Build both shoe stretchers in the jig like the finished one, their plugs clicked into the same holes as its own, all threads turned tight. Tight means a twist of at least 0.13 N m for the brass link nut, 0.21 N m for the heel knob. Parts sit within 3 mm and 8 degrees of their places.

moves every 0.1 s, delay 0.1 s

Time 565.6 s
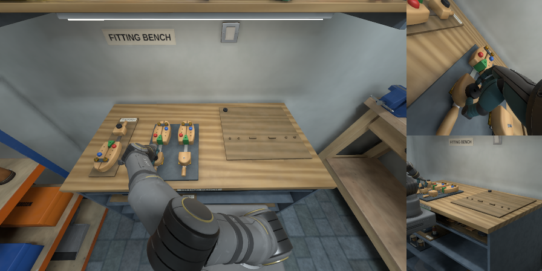C549 R443643338501600499495501600022t513515590i513563591m506536560e492566257 E500549

R499500501500446501500
R499499501500451501500e540482546
R499498501500455500500e534491544
R500498501500456500500i500501501e529497541
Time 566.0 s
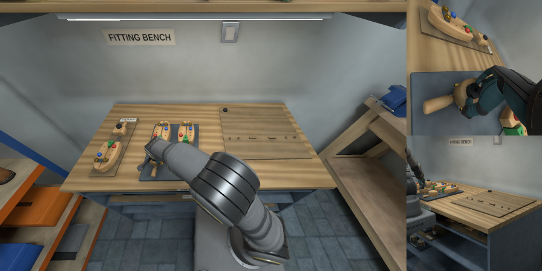C549 R442643338501600500434501575022t513515590i514563591m506537562e507555271 E500549

R500498501500456501500
R499498501499453501500
R499499501498447501500
R499499500498443501500
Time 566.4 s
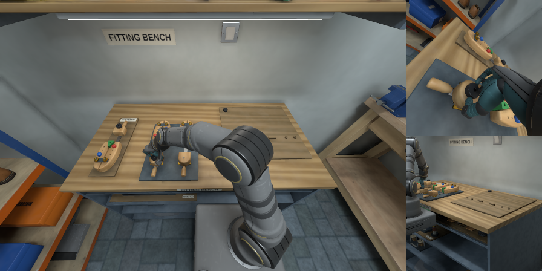C549 R442643338502600501404501528022t513515590i514564592m506537562e517555285 E500549

R500500500498441501500e495528540
R500500499499440501500
R500500499499440500500
R501500499499441500500
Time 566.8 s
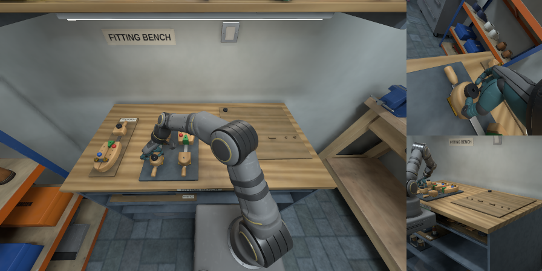C549 R441643337501600500407501464022t513515590i514564592m506537562e516564300 E500549

R502500500499442500500
R502500499499454500500
R502500500
R502499500500492500500
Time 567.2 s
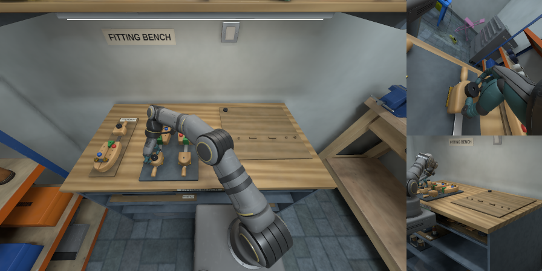C549 R442643337500600500457500410022t513515590i514564592m506537562e507581309 E500549

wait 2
Rt500501500i500499500
R501500499t501505500i501495500
hold
R501500499500501500500i500495500
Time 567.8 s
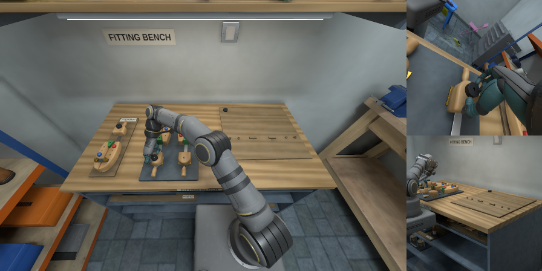C549 R442643337500600500459500409020t514517590i514562592m506537562e506583310 E500549

Rt500499500i500495500
R500499500500502500500t500500499i500497499
R501499500500504500500t500508497i501491496m500500498
R501499501500514500500t501516495i503486493m500500497
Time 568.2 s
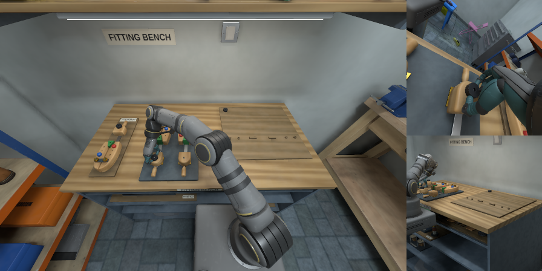C549 R442643337500600500458500409017t514518590i514558592m506537562e506583309 E500549

R501499501500524500500t502517494i503485492
R501499501500531500500t502516495i503485493m500500497
R501499500500532500500t503517494i503484492
R501499500500533500500t503518493i503483491m500500497
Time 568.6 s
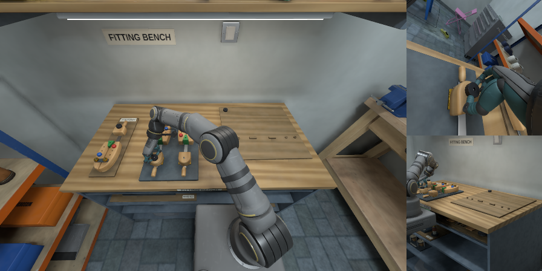C549 R441643337501600500437500422014t513520590i515557591m506537559e510576308 E500549

R501500500500532500500i502482490
R501500500500533500500m500500497
R501500500500532500500e508478479
R501500501500533501500
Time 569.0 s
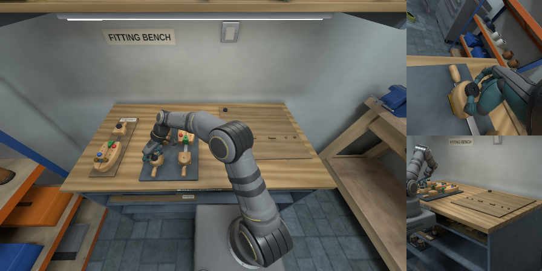C549 R442643337501600500411501454014t512520590i517557592m506537555e516567302 E500549

R501500501500532501500t504518492m500501498
R500500501500533500500
R500500501500532500500
R500500500500532500500
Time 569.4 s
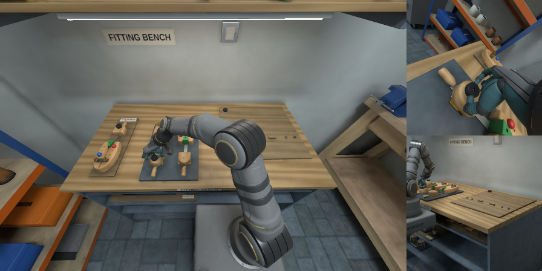C549 R442643338500600500400500494014t513520590i516557592m506538553e518560295 E500549

R500500500500532500500
R500500500500533500500
R500501501501533500500
R500501501501533500500t507518492i502482491
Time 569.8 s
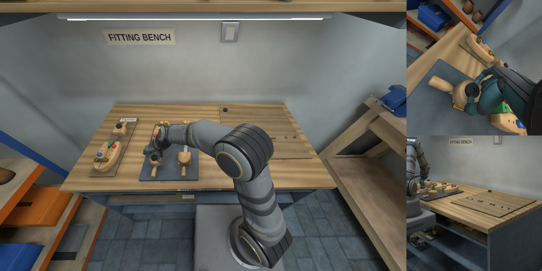C549 R442643338501600499406501534014t511520590i516557592m506538553e517555286 E500549

R499501500500532500500
R499501500500533500500
R499501500500532500500
R499501500501526499500
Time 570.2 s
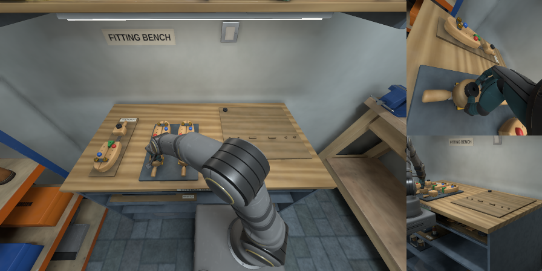C549 R442643338500600499428501569014t511521591i514556591m506538553e510554276 E500549

R500500501500497500500
hold
hold
hold
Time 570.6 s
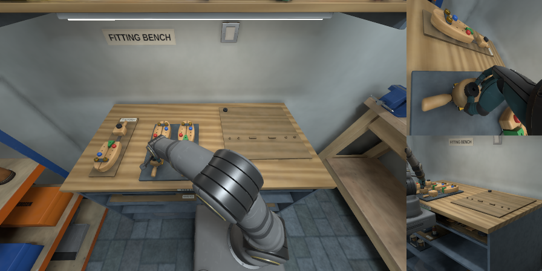C549 R443643338499600499434500575014t513520591i515556592m506538553e509554273 E500549

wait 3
Rt506519491i502484491
hold
hold
R500500500500504499500
R500500500500509499500
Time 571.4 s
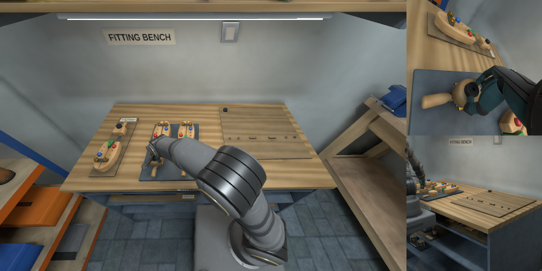C549 R443643338499600499433500574014t513521591i514556592m506538553e509554273 E500549

R500501500500512499500
R500500500500511500500
R500500500500507500500
hold
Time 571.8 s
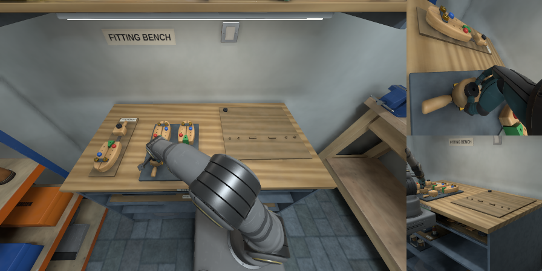C549 R443643338499600499442501581013t511521591i515556592m506538553e506555270 E500549

hold
R500500501500501499500t509519491
hold
hold
R500501500500504499500
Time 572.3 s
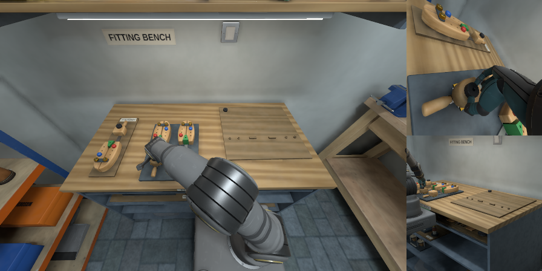C549 R443643338499600499444500583013t511521591i515556592m506538553e506555269 E500549

R500500500500507499500
R500500500500508499500
R501500500500507500500
R501500500500505500500t510519490
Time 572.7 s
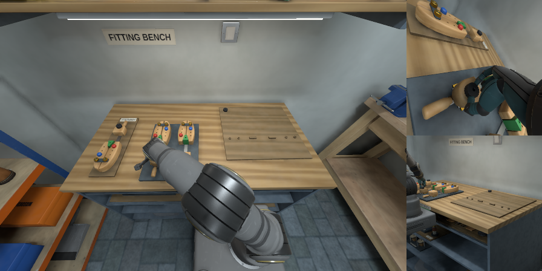C549 R443643338499600499450501587013t511521591i516556592m506538553e504556266 E500549

hold
hold
hold
R500500501500503499500
R500500501500505499500
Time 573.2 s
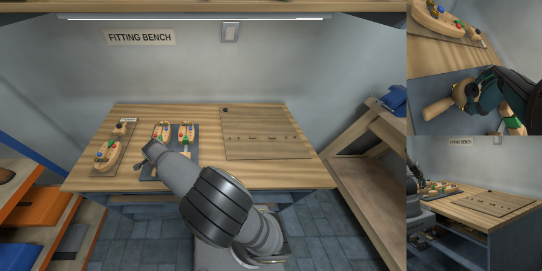C549 R443643338499600499452500588013t512521591i516556592m506538553e503557265 E500549

R500500501500507500500
R500500500500506500500
R501500501500505500500
hold
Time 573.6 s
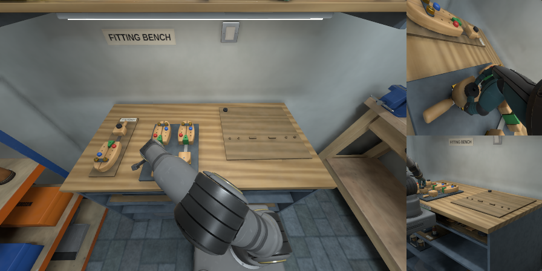C549 R443643338499600499457500590013t512521591i516556592m506538553e502558264 E500549

hold
Rt510519491i502484492
hold
hold
